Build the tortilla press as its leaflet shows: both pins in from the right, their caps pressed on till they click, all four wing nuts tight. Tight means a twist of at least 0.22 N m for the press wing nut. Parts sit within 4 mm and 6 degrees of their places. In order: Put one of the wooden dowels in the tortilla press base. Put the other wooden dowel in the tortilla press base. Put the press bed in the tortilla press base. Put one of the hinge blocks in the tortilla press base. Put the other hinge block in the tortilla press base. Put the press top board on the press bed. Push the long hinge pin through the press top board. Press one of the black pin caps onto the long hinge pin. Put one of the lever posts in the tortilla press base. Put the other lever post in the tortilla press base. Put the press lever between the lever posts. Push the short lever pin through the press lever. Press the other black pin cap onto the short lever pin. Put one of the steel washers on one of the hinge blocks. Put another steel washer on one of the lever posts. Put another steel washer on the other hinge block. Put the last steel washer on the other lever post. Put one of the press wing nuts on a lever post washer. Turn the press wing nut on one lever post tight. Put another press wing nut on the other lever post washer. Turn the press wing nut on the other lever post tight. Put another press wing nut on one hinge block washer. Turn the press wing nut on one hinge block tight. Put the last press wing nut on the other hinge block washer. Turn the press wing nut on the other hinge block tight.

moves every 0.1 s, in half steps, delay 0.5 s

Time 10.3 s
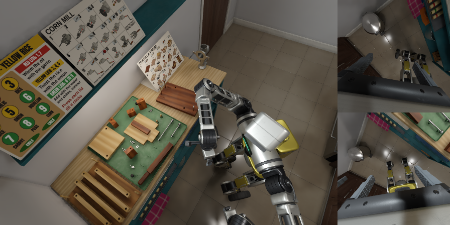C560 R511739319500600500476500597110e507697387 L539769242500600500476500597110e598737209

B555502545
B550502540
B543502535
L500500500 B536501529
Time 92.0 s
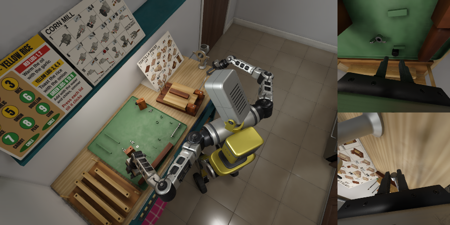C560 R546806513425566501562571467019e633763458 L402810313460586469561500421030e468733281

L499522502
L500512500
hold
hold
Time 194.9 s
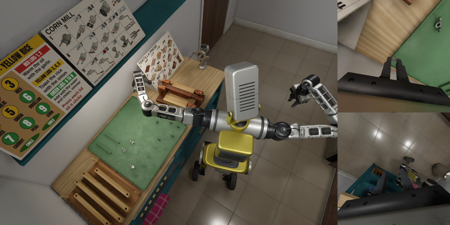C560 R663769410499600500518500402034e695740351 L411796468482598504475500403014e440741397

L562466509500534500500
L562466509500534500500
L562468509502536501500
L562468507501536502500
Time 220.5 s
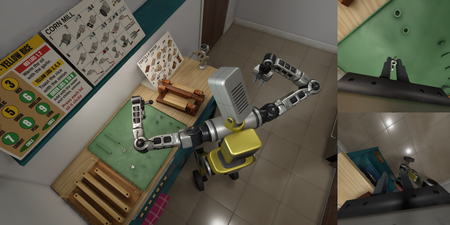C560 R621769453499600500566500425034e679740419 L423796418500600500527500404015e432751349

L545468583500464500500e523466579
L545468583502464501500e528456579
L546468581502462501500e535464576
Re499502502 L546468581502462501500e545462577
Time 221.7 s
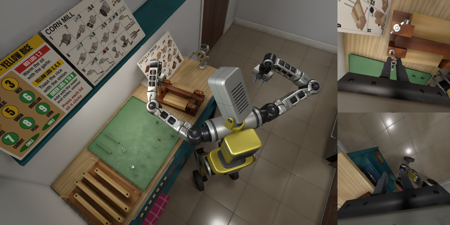C560 R621769453499600500566500425034e678740419 L450778470500600500588500453015e451741401

L500502500
L500510500499500498500
L498520499
L500522500
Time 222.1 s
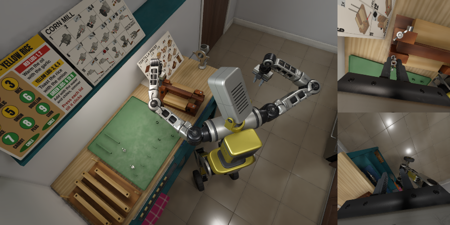C560 R621769453499600500566500425034e678740419 L450779472499600500589501454015e452741402

L500518500500508500500
L500510500500544500500
L500506500500576500500
L500506500500558500500
hold
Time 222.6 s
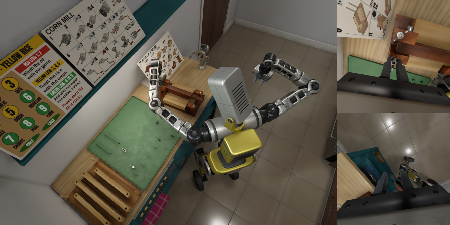C560 R621769453499600500566500425034e678740419 L450782472501600499589499454015e452743402

hold
hold
L500504500500500500515
L498502501500500500535
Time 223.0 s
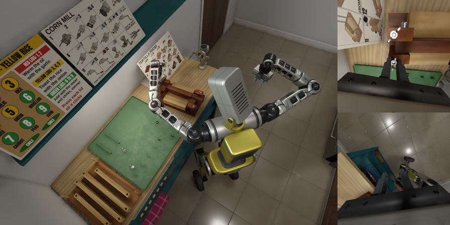C560 R621769453499600500566500425034e678740419 L450783472500600500567500426015e452743402

L491498510
L484496514
L473498501500496500500
L463498485500490500500
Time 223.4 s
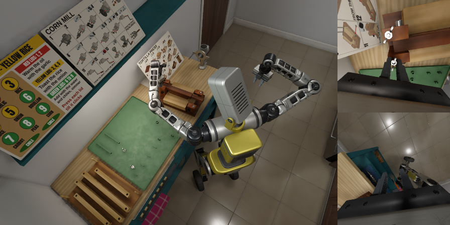C560 R621769453499600500566500425034e678740419 L450783472500600500564500423017e452743402

L455498498500488500500
L460500522500488500500
L481502538500488500500
L500502544502488501500
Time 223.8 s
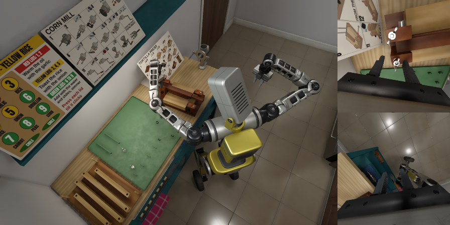C560 R621769453499600500566500425034e678740419 L448783474500600499564499423050e453742403

L518500538502490501500
L525500528501490502500
L518500516e541490524
L505500505
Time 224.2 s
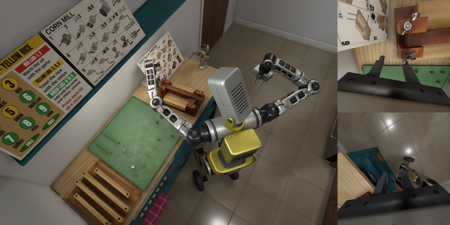C560 R621769453499600500566500425034e678740419 L439783475501600499571499430050e459740409

hold
hold
L508500502502498501500
L519498499504494501500
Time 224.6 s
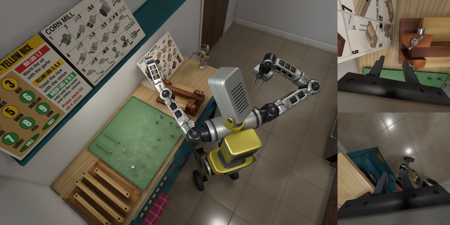C560 R621769453499600500566500425034e678741419 L443783482501600500576499435049e472737417

L523498492504494501500
L526498489504494501500
L523498477506492502500
L517498463508490502500
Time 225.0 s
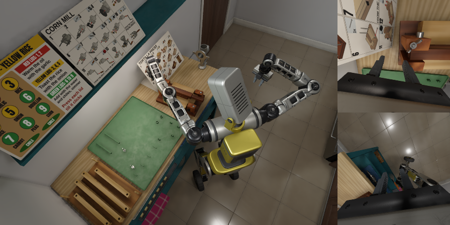C560 R621769453499600500566500425034e678741419 L443783482500600500576500436050e470737416

L499498452504488501500
L483498456501488498500
L468500468501488498500
L454500481500490500500
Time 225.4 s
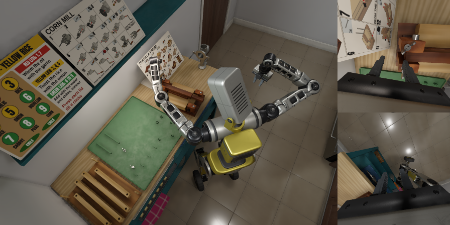C560 R621769453499600500566500425034e678741419 L448783481498600504580504439049e457737406

L455502504498490499500
L462500525501488498500
L481500538500488500500
L503500540500488500500
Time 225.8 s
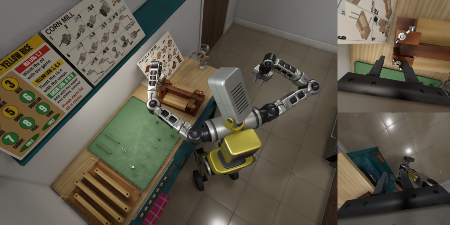C560 R621769453499600500566500425034e678741419 L446782472497600507585506447050e447738396

L525500538502488501500
L534500533502488501500
L542502514500490500500
L545502488500488500500
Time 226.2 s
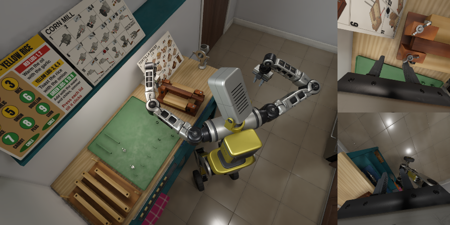C560 R621769453499600500566500425034e678741419 L437782473498600506589505455050e452738401

L530500467502488499500
L509500455501488498500
L491500450501488498500
L481500451499488498500
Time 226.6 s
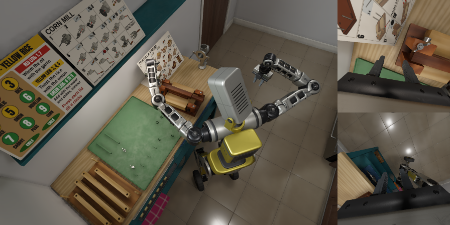C560 R621769453499600500566500425034e678741419 L442782480497600506592505462049e457737407

L464500467499488498500
L453502491500490500500
L459502513500490500500
L474502534500488500500
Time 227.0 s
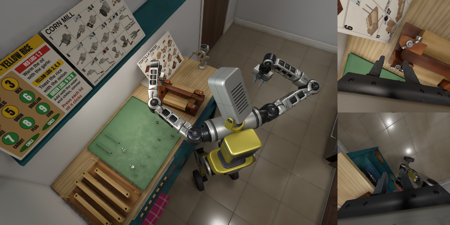C560 R621769453499600500566500425034e678741419 L447783473497600507596505472050e448738397

L490502543500488500500
L504500545500488500500
L521500535500488500500
L538500519502488501500
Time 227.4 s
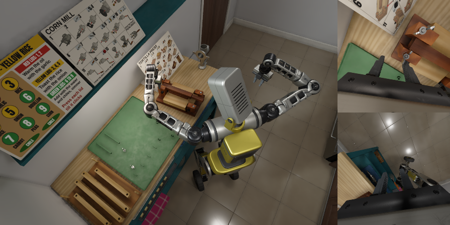C560 R621769453499600500566500425034e678741419 L440783468497600507598504480050e446739394

L544500498502488501500
L540500476501488498500
L530502461501488498500
L512502451501488498500
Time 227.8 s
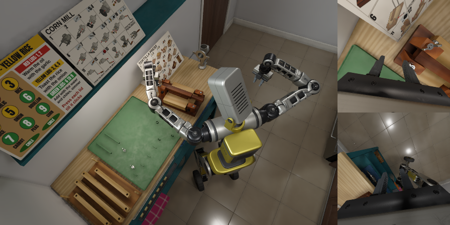C560 R621769453499600500566500425034e678741419 L438783477498600506599503490049e454738404

L489500451499488498500
L472500459499488498500
L460502478500490500500
L452502499500490500500
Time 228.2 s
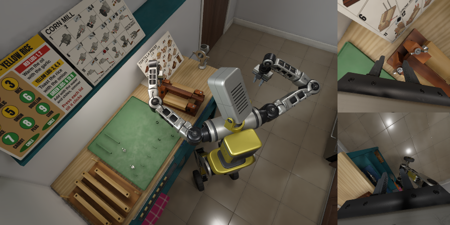C560 R621769453499600500566500425034e678741419 L447783475497600507600503499049e449739398

L460502518500488500500
L478500535500488500500
L496500543500488500500
L510500544500488500500
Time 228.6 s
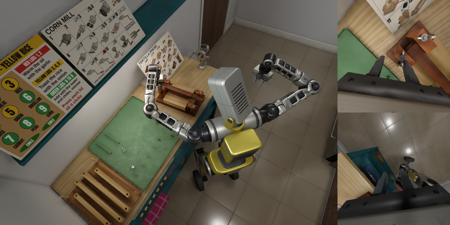C560 R621769453499600500566500425034e678741419 L444783466498600507600502508050e444739391

L528502533498488499500
L544500514494488498500
L543500487493488496500
L534500468493488496479
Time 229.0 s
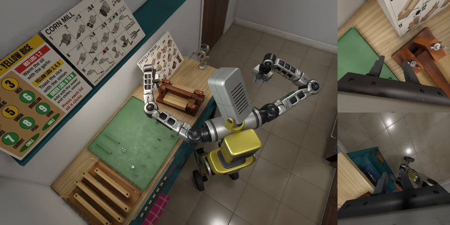C560 R621769453499600500566500425034e678741419 L437783471498600506599501516050e448739398

L527502472495492496500
L524502490
L513500499498500499472
hold
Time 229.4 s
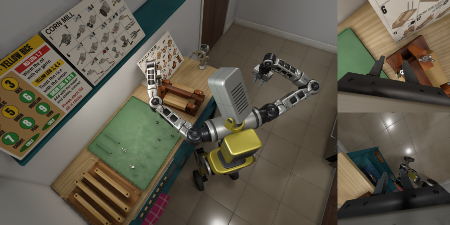C560 R620769453499600500566500425034e678741419 L444784475498600503597501526049e452739402

hold
hold
L500500500502516501500
L500500500502558501500
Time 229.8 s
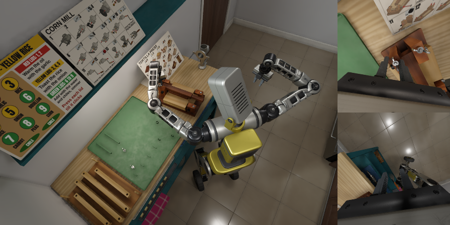C560 R621768453499600500566500425034e678741419 L450784472500600500595500530016e451739400

L500500500500594500500
L500500500500606500500
L500500500500606500500
L500500500500606500500
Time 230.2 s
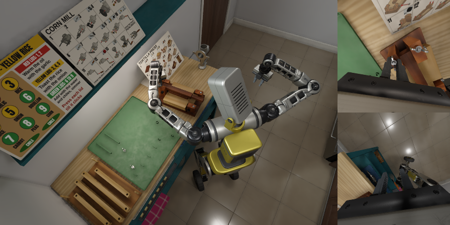C560 R621769453499600500566500425034e678741419 L450784472500600500597500525014e451739400

L500500500500606500500
L500500500500606500500
L500500500500608500500
L500498500500608500500
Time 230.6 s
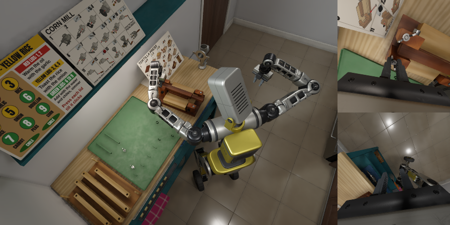C560 R621769453499600500566500425034e678741419 L450784472500600500588500452014e451739400

L500498500500592500500
L500498500500552500500
hold
hold
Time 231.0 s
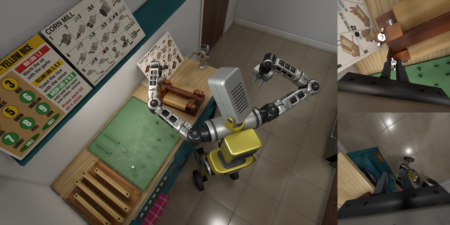C560 R621769453499600500566500425034e678741419 L450784472500600500526500403014e451739400

L500498500500504500516
hold
hold
hold
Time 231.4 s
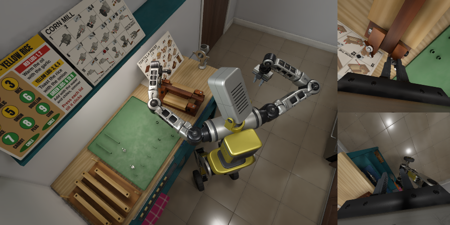C560 R621769453499600500566500425034e678741419 L450784472500600500486500401014e451740400

hold
L497480495
L494454490499498502500
L484462475500484500500
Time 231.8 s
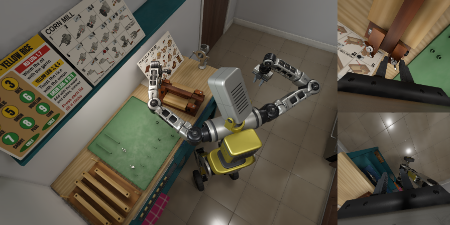C560 R621769453499600500566500425034e678741419 L450784472500600500484500401030e451739400

L475492456500470500500e466496457
L468512445500464500500e459502445
L467516441500464500500
L467514441498464499500
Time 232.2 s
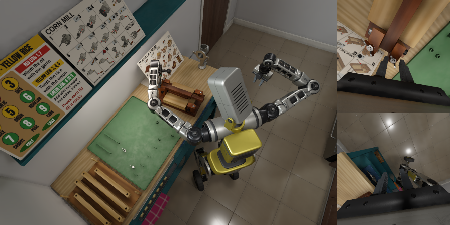C560 R621769453499600500566500425034e678741419 L449779471500600500484500401030e451737400

L467514441498462499500
L467516441500462500500
L465518440500464500500
L465516440501464498500
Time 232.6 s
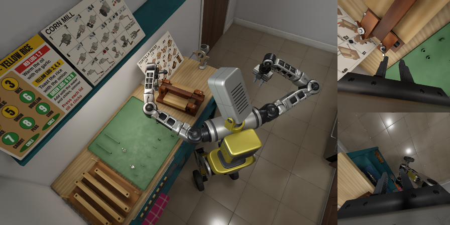C560 R621769453499600500566500425034e678741419 L443779460499600500510500400030e443737389

L466516443501462498500
L466516443498462499500
L467516441498464499500
L467516441500464500500
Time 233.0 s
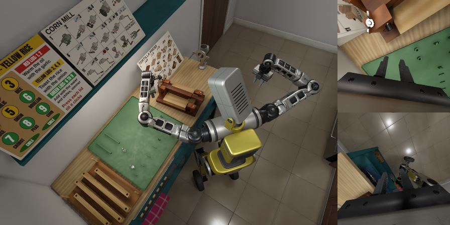C560 R621769453499600500566500425034e678741419 L436782448499600500535500406030e438739379

L467516441500464500500
L467516441500464500500
L466516443500464500500
L466514443498462499500
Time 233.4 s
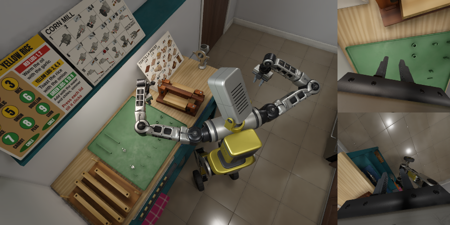C560 R621769453499600500566500425034e678741419 L428786433500600500563500422030e433742362

L465514440498462499500
L465516440500464500500
L467516441500464500500
L467516441500464500500
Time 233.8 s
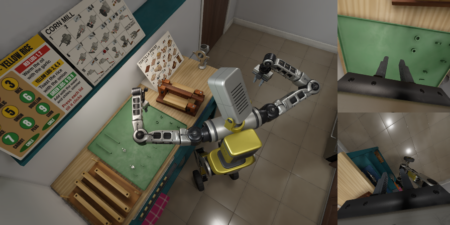C560 R621769453499600500566500425034e678741419 L421789422500600500580500440030e432744352

L467516441500464500500
L467516441500464500500
L466516443500462500500
L466516443500462500500
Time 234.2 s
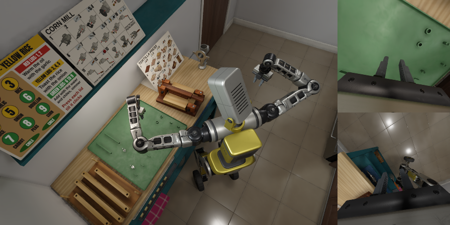C560 R621769453499600500566500425034e678741419 L413793407500600500595500469030e433745338

L467516441500464500500
L467516441498464499500
L465516440498464499500
Re502500501 L464516442499464502500e512506472
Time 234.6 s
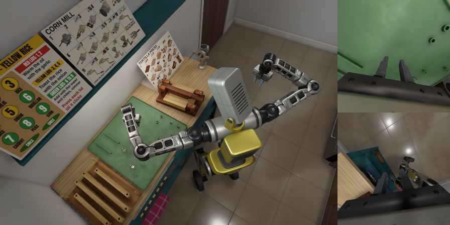C560 R621769453499600500566500425034e678741419 L405797394501600500600499497030e436745328

L467514441499462502500
L467514441500462500500
L467516441500464500500
L466516443500464500500
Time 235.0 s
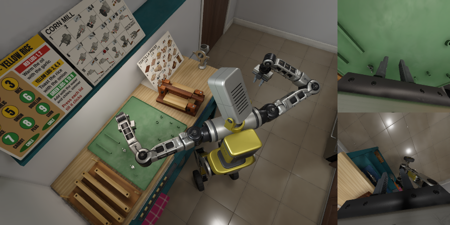C560 R621769453499600500566500425034e678741419 L399800382501600500598499522030e438745323

L468518445500464500500
L475524457499472502500
L485530473499484502500
L493522488500494500500
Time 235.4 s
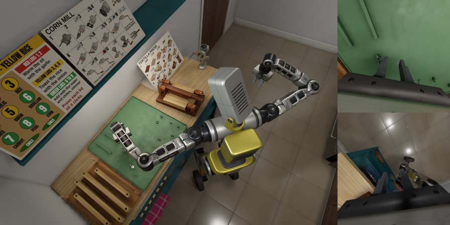C560 R621769453499600500566500425034e678741419 L390804367501600500586499552030e441746316

hold
hold
hold
L500500500
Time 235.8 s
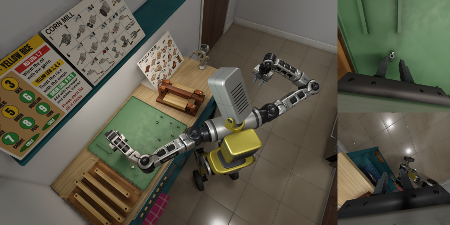C560 R621769453499600500566500425034e678741419 L385809358500600500573500568030e442745315

L500508500
L502526501
L501538502498500501500
L501532502
L500522500
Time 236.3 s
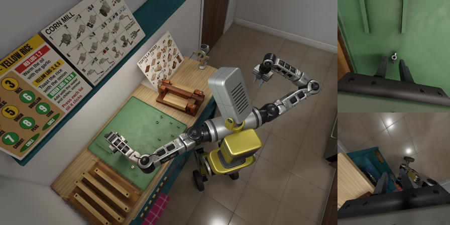C560 R621769453499600500566500425034e678741419 L384810357500600500573500569030e442745315

hold
L500502500
L500500500500500500470
hold
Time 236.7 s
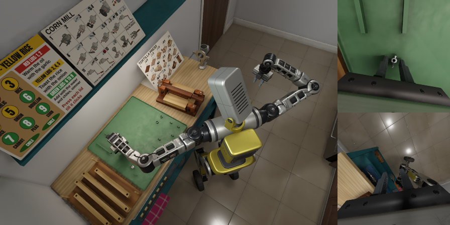C560 R621769453499600500566500425034e678741419 L385817358500600499573501569030e441745316

L500500500
hold
L502498501
L509482505500504500500e506506493
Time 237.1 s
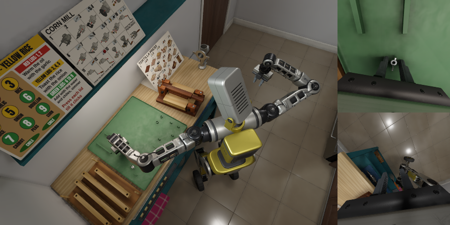C560 R621769453499600500566500425034e678741419 L385818358500600499573501569015e441745316

L521462512500508500500e509506484
L548462528500518500500
L575474544501530498500
L588480550501536498500
L589482552501536498500
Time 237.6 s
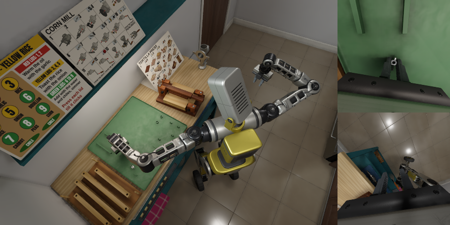C560 R621769453499600500566500425034e678741419 L385818358500600499573501569015e441745316

L591484553501536498500e502502494
L591484553501536498500e500506500
L589482552501536498500e496504507
L591482553501536498500e489500516
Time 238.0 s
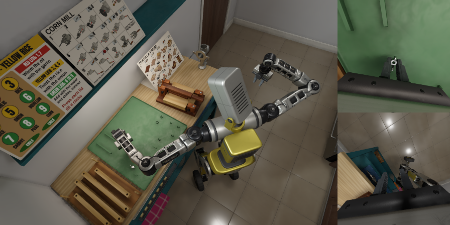C560 R621769453499600500566500425034e678741419 L397810365499600499584501555015e444745310

L591482553501536498500e485500525
L591482553500536500500e480502534
L589482552500536500500
L589482552499536498500
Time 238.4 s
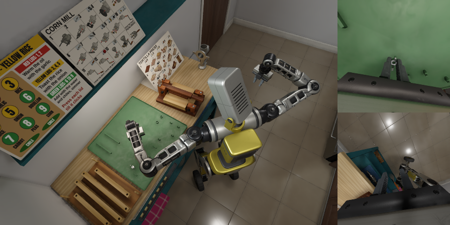C560 R621769453499600500566500425034e678741419 L417806376499600500595501530015e444745310

L589484552499534498500
L590484550501536498500
L592482551501536498500
L591482553501536498500
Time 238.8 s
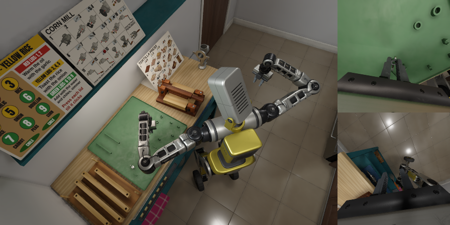C560 R621769453499600500566500425034e678741419 L438802388499600500600501502015e440746318

L589482552500536500500
L589482552500534500500
L589482552501534498500e503488613
L589482552501536498500e515482616
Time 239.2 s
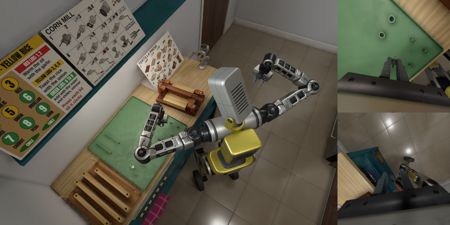C560 R621769453499600500566500425034e678741419 L455799398499600499598500478015e436745329

L589482552501536498500e524484615
L590482550500536500500e534486614
L590482550502536501500e544482608
L588484550501534498500e553488600
